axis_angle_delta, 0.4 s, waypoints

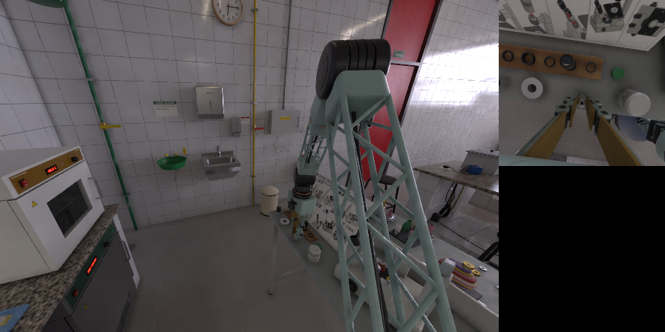R 652 -286 48, 0 0 -100, -100 0 0, 23. Base. Camera 68 180 713, 88 -30 -37, -32 -95 0

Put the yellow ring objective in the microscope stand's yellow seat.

position: -12.3 0.9 9.8; rotation: 0.07 0.13 0.99 11.6; gripper: 1.4
